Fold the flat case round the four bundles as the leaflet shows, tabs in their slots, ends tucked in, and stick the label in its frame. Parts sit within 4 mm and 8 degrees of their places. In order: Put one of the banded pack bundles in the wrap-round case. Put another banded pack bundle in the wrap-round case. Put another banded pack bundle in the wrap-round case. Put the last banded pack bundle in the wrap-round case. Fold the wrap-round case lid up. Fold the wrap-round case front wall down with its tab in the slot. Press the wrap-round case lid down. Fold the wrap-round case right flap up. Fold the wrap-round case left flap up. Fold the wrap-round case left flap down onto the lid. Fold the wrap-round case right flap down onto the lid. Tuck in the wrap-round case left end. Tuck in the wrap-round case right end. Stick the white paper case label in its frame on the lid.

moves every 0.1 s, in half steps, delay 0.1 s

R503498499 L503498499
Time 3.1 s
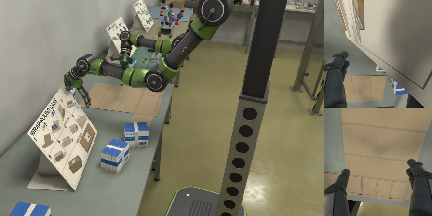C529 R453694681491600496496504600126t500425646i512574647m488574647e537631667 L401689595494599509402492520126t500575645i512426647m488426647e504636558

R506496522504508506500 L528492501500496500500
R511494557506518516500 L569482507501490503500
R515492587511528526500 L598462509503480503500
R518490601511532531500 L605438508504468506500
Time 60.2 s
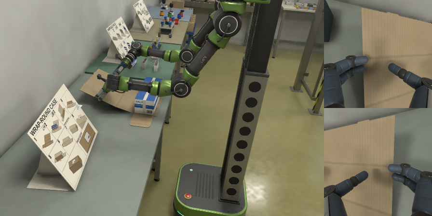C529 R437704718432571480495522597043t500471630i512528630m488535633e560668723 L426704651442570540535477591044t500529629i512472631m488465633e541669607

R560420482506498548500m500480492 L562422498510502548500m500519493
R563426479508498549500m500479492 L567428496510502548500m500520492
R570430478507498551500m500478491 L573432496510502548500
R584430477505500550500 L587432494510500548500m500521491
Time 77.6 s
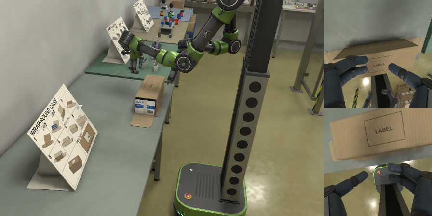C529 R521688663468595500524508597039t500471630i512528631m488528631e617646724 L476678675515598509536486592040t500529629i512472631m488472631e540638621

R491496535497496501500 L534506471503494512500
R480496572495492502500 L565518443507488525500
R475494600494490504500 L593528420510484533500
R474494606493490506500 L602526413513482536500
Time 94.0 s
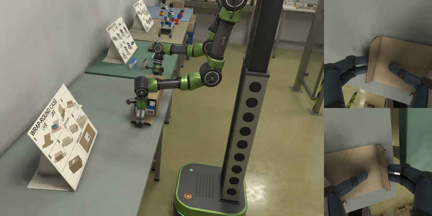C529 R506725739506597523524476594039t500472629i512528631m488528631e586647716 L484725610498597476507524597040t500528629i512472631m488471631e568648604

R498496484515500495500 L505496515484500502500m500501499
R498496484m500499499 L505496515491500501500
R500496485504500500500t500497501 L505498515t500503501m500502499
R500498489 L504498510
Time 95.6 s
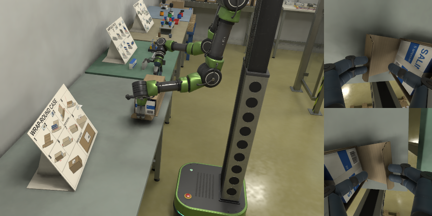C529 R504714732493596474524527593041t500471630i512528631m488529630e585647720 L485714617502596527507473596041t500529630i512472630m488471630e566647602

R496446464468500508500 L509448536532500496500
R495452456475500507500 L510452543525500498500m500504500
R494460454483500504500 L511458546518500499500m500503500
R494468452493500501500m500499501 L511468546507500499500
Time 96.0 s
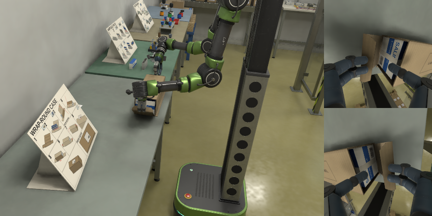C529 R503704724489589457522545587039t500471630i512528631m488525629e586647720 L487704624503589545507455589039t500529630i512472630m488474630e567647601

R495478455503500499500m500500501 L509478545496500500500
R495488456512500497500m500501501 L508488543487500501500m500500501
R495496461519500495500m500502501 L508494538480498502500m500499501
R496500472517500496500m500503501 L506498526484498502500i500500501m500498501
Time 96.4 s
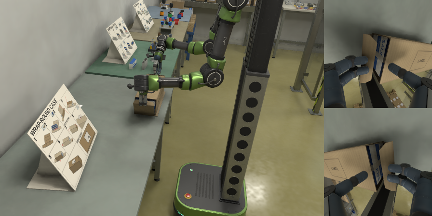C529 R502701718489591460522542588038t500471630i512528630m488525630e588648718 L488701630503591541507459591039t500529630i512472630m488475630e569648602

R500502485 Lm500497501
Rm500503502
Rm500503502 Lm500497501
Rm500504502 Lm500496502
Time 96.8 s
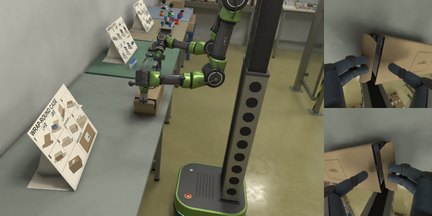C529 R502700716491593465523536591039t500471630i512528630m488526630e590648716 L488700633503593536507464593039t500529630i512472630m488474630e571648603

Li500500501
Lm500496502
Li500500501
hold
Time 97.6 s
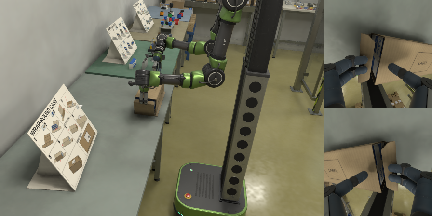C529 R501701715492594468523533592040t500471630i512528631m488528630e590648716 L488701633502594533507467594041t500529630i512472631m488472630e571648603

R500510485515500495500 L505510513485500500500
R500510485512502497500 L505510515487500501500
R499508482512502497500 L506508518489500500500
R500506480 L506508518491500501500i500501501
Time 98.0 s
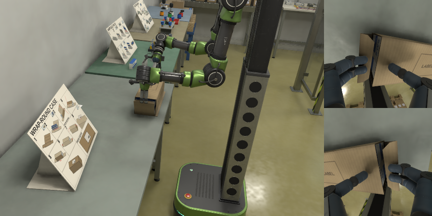C529 R501702713494597476524525594041t500471630i512528631m488530631e590648715 L488702635502597525507475597041t500529630i512472631m488470631e572648604

R499500482505500498500 L506502516i500501500m500500501
Rt500499500m500499500 L504500510i500500499m500501500
Rm500498499 Lm500502499
R501502498502500501500
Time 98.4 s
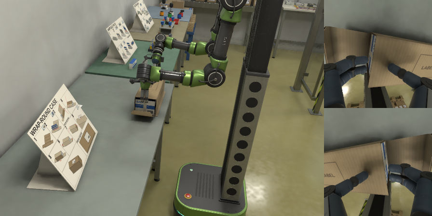C529 R501702711495597478524523594040t500471629i512528631m488529632e591648715 L489702637502597523507477597040t500528629i512472631m488471631e573648604

hold
Rm500499499
hold
R506494511495498502500t500508501i500491500m500491500 L501494487504502500500t500492500i500508500m500509500
R512480533486494503500t500511501i500488500m500488500 L500482463513506499500t500488500i500512500m500512500
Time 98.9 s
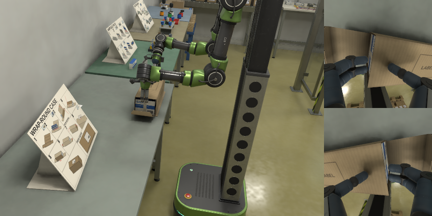C529 R501702711494597478524523594039t500472629i512528631m488528631e591648715 L489702637502597523507477597039t500528629i512472630m488472631e573648604

R518478566481492505500t500504500i500498500m500498500 L496480433520508498500t500494500i500505500m500505500
R520490596478494506500t500506497i500495498m500495498 L489490404523506497500t500495497i500504498m500505498
R523506616479498504500t500513492i500490495m500490495 L484506385521502496500t500497500i500503500m500504500
R523516625481500505500t500504500i500495500m500495500 L481514375520500498500t500494498i500504499m500505499
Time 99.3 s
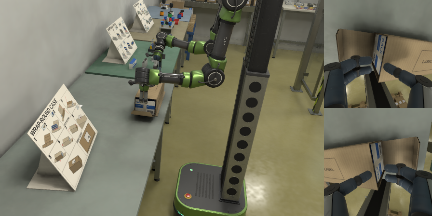C529 R503700722493594467520534592021t500481628i512519630m488519630e587647719 L487700626504594534510466594021t500519628i512481630m488481630e568648602

R523524620481500503500t500501500i500498500m500499500 L482524379519500497500t500488494i500509497m500509496
R521538604483500504500t500506498i500495499m500495499 L484538393518500499500t500499500i500501500m500501500
R516550576486500503500t500498502i500501501m500501501 L489550424516500498500t500504503i500500501
R510560539488500503500i500502502 L497560460513500499500i500498502
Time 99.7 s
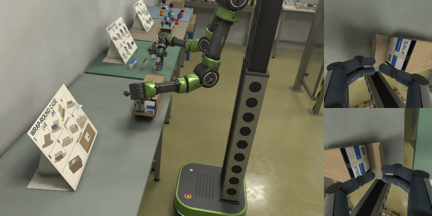C529 R507705742490589456519545587007t500489626i512513628m488513628e580645729 L484705606505589545509455589008t500512626i512486629m488487629e558646595

R503548499488500503500m500503502 L503548499512502498500
R497522466486500503500 L508524532512500498500
R494494448483500504500 L510494552516500498500
R491472440476500505500 L514472560525500498500
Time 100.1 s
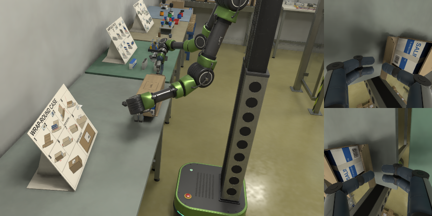C529 R507711743489586450518552584014t500484629i512515631m488515630e577644731 L484712605506586551509448585015t500516629i512485630m488485630e555645594

R492462436471500507500t500499501 L515462563529500497500
R491462433469500506500 L514460565532500496500
R492466436474500506500 L512466564528500496500t500501501
R492474442481500503500 L512474559519500497500
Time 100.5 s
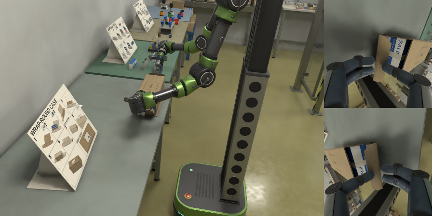C529 R505705730486575436516566574014t500484629i512515631m488515630e579645728 L486705618507575565508434575014t500516629i512485630m488485630e557645596

R494482452490500502500t500499501 L510482548512500498500
R496490464 L509490536
R498498473 L507498525
R499504482 L506504518
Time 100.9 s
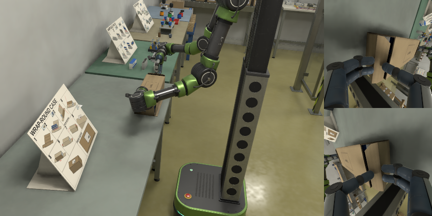C529 R504702723485571431515570570015t500483630i512515631m488515630e580646726 L487702625508571570508430571015t500517629i512485630m488485630e559646598

R499508487 L505510513m500499501
R499514491 L505516509m500498502
R501512494 L502514505
R501508498
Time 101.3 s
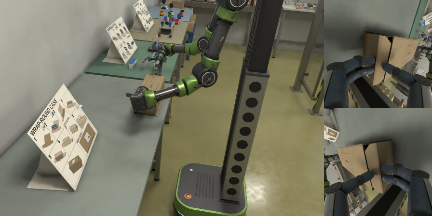C529 R503703720485571431515570569015t500483630i512515631m488515630e581646725 L488703628508571570507429570016t500517630i512485630m488484630e560646598

hold
hold
Lt500499500
hold
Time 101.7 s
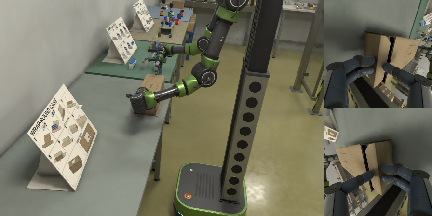C529 R503704720485571431515571569015t500483630i512515631m488515630e580646725 L488704628508570571508429570016t500517630i512485630m488484631e559646598

hold
R501502498t500503498i500498499m500498499 L502500501t500496498i500502499m500503499
R502502496t500504498i500497499 L503502503
R501502494 L502502505
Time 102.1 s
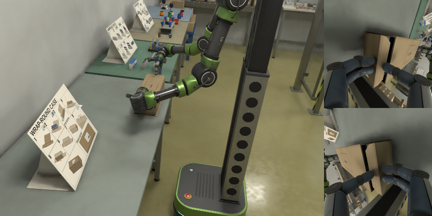C529 R503705720485571431515571569014t500484629i512514630m488515630e580646725 L488704628508570570508429570014t500516629i512486630m488484631e560646598

R500502489 L502502510
R499500487m500498500 L503500512i500501500
R499500487 L503500512
hold
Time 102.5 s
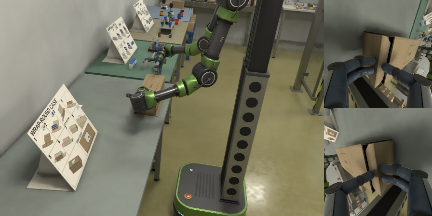C529 R503705719485571431515570569012t500484629i512513630m488514629e580646725 L488705629508571570508429570013t500516629i512487629m488486630e560646599

L502500505
Rt500503499
hold
hold
R502496496 L502496501
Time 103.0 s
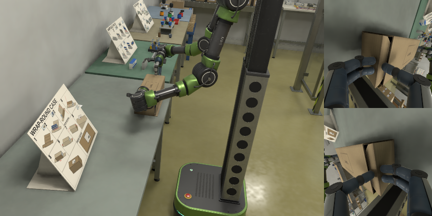C529 R503704718485571431515570569012t500484629i512513630m488514629e581646724 L488704630508571570508429570012t500516629i512487629m488486629e560646599

R502492496 L501492503
R501488494 L502488505t500497499
R501486492t500503499i500499500 L503486508m500502499
R499486487497500501500m500497499 L505486513i500501500m500503499
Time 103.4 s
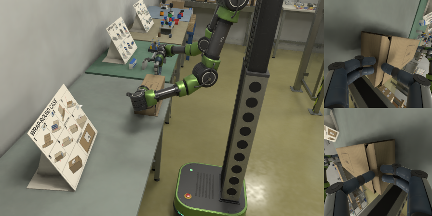C529 R503703717485571431515570569010t500486628i512513630m488514630e582646723 L488703631508571570508429570011t500514628i512487629m488485630e561647599

R499490482495500502500t500499502i500501501m500499501 L506490516504500500500t500501501i500499501m500501500
R498494480495500502500t500498501 L507494520
R499498478495500502500t500498501m500498500 L507498520506500501500m500502500
R499500482 L506502518504500500500t500501501i500500501
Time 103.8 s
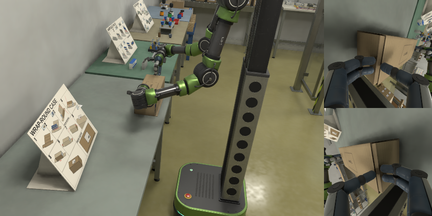C529 R502702715485569430515572568011t500486629i512513631m488515631e582646723 L489702634508569571508428569011t500514629i512486630m488485631e562647600

R500504485 L505504513m500503500
R500506489m500496499 L503506508
R500508489m500496500 L503508508m500504500
R501506492501500498500m500495500 L502506505498500499500m500504501
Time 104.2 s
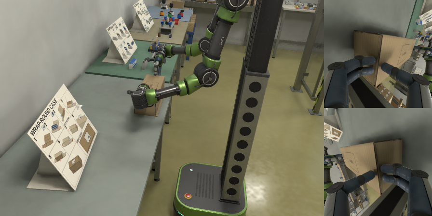C529 R502702714484569429514573567012t500486629i512514630m488515630e582646723 L489702635508568572508427568012t500515630i512486630m488485630e562647600

R503502499503500497500 L502502501496500500500
R504488510512500497500 L501486487486498503500
R507470525524502495500m500496501 L498470473475498502500
R510448539535502493500 L496450459465498505500
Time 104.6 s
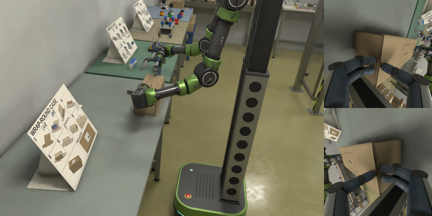C529 R502702715486572432515570570010t500486629i512514631m488512630e583647722 L489701634508572569508431572011t500515630i512486631m488488631e564647601

R513440547538500492500m500501500 L496440453461500505500m500499500
R509452534528500495500m500502500 L496454464470500505500
R505476519 L498474480484500502500
R501492507505500498500m500502500
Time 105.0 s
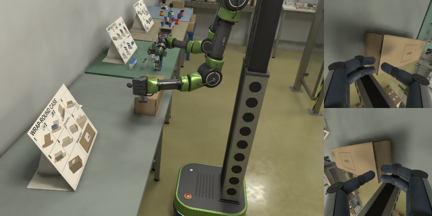C529 R504693722488584447518554582010t500486629i512514631m488512630e586647720 L488693626506584553509446584011t500515630i512486631m488488631e567647601

Rm500501500
hold
hold
hold
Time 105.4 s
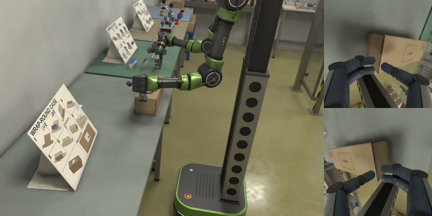C529 R503693722489585448518553583011t500486629i512514631m488513631e586647720 L487693626506585553509447584011t500515630i512486631m488487631e567647601

L504500500
hold
hold
hold
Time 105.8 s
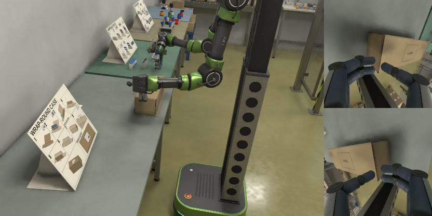C529 R503693722489585448518553583011t500486629i512514631m488513631e586647720 L488693626506585553509447584011t500515630i512486631m488487631e567647601

Lm500499500
Lt500507507i500493506m500492506
Lt500526517i500475516m500474516
Lt500547516i500459516m500459516
Lt500548509i500453509m500453509
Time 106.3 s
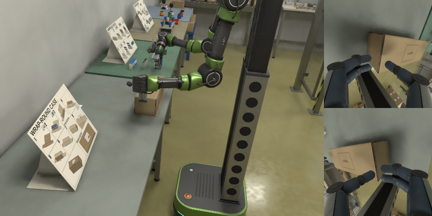C529 R503693722489585448518553583011t500486629i512514631m488513631e586647720 L488693626506585553509447584043t500531643i512471643m488471643e567647601

Lt500531500m500468501
Lt500517497i500480497m500479497
Li500490498
hold
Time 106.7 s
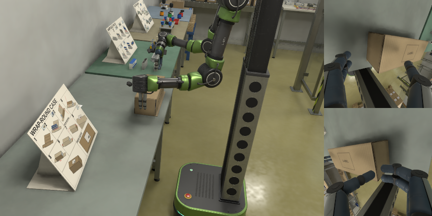C529 R503693722489585448518553583011t500486629i512514631m488513631e586647720 L488693626506585553509447584126t500574646i512428647m488428647e567647601

R502496494t500496500i500504500m500504500 L499498497499502502500t500496500i500504500m500504500
R500482465505508498500t500487500i500512500m500513500 L483496493498508514500t500488500i500512500m500512500
R498466432510516496500t500486500i500513500m500514500 L466492488495514528500t500489500m500512500
R498454408516522494500i500510500 L453490482493520538500t500490499i500510499m500510499
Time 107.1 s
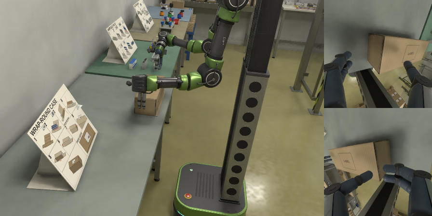C529 R503692719488586450520552583026t500478629i512521631m488521631e587647719 L486693625504585552513448584114t500566646i512435647m488435647e566647601

R498448397516524494500 L448488480489522541500t500489499i500510499m500511499
R496446396516524494500 L448490480489522541500t500489500i500511500m500511500
R496446396515524495500 L447490482487522540500t500488500i500512500m500512500
R495446398515526495500 L446488484487522540500t500488500i500512500m500513500
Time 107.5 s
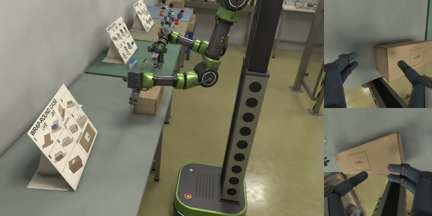C529 R502682700486592462536540584040t500471629i512528631m488528631e599648712 L475691621487588547538461584084t500551646i512450647m488450647e560646600

R498450403514524497500 L446488484485522539500t500488500i500512500m500512500
R498464432509518499500 L447488482483522541500t500499500i500501500m500501500
L447490482483522541500t500490499i500507500m500507500
R502492490 L447490482481522540500t500496500i500503500m500504500
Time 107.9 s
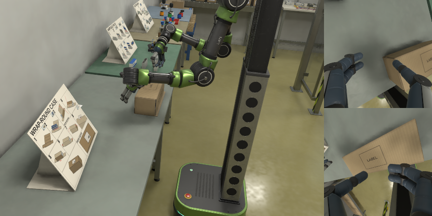C529 R501676688483594471546534582040t500471629i512528631m488528631e603648712 L465690618472587541556480580066t500542645i512458647m488459647e556645599

R503498499 L447490482480522537500t500495500i500505500m500505500
L449490483480522537500t500493499i500506499m500506499
L447490482478520536500t500482496i500514498m500513498
L447490482477520538500t500501500i500501500m500499500
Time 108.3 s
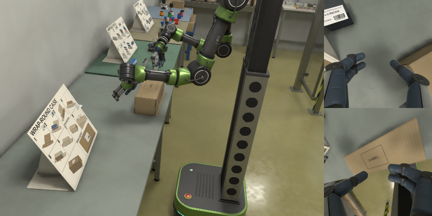C529 R501675687483594470546534582040t500471629i512528631m488528631e603648712 L457688615460584536567500574051t500534645i512465646m488466646e553644599

L447490482475520537500
L447490482475520537500
L447490482474520535500t500504501
L449490483473518534500
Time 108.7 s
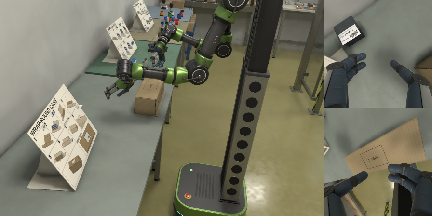C529 R501676687483594470546534582040t500471629i512528631m488528631e603648712 L446687611445578530573528562055t500537645i512465646m488464646e549643599

L446490484473518534500
L447490482470516535500
L447490482470516535500
L449492483468516534500
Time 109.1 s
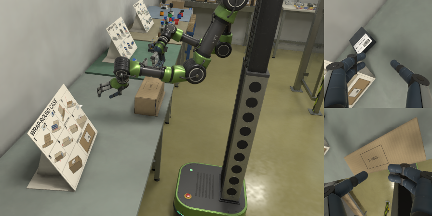C529 R501676687483594470546534582040t500471629i512528631m488528631e603648712 L437685608434571524571549550056t500537646i512464646m488464646e547643599

L447492482469516532500
L447490482467514532500
L447490482467514532500
L447490482466512533500
